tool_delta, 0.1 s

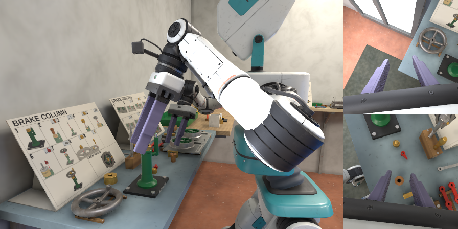R -1 302 1005, -32 90 -30, -69 0 72, 48. L -77 159 518, -41 91 -11, -28 0 96, 60. Camera 1219, 0 18 98, 100 1 0

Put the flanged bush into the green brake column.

R500500500 L500500500
